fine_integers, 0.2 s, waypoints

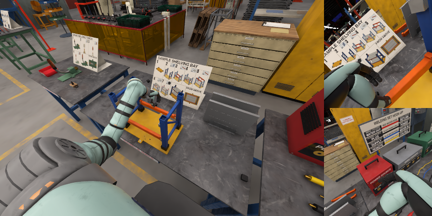R 381 -348 1264, 48 66 -57, 59 -73 -34, 81, tips 13 -10 103, 18 89 104, 3 90 105. L 508 359 891, 0 -11 -99, -100 3 0, 34, tips 13 -16 104, 18 -62 105, 3 -63 105. Base. Head 32 43. Camera 109 43 1403, 55 38 -74, 52 -85 -5
38097,-34839,126405,-22886,-6007,-9569,8060,1268,-1039,10329,1781,8904,10426,342,8967,10527,50768,35897,89104,21269,-21985,1262,3360,1281,-1610,10423,1779,-6207,10501,331,-6253,10498,0,0,0,5524,7572

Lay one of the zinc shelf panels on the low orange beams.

38104,-34838,126406,-22887,-6012,-9579,8060,1258,-1031,10331,1784,8896,10429,337,8960,10529,50570,36166,91158,21269,-21986,1254,3342,1297,-1654,10422,1775,-6212,10499,336,-6212,10494,2,3,0,5515,7569
